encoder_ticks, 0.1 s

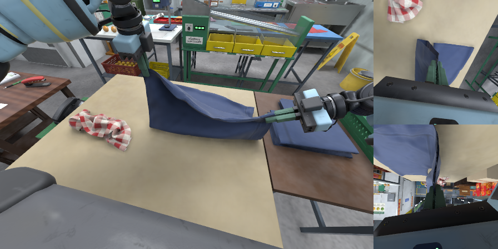R joints 92 54 -53 96 -58 70 107, 537 -182 150, 0 85 -52, -96 -13 -23, 4. L joints 138 42 -85 92 95 -99 -41, 572 238 240, 17 1 -98, 98 -3 17, 3. Torso joints 348. Base. Camera 210 17 444, 63 14 -77, 22 -98 0
3096,2660,1449,3140,1394,2841,3263,4,3615,2522,1078,3090,3126,919,1580,3,348,0,0,2048

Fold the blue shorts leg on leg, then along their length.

3097,2659,1448,3138,1394,2842,3263,5,3615,2521,1078,3089,3126,919,1579,0,348,8,0,2048
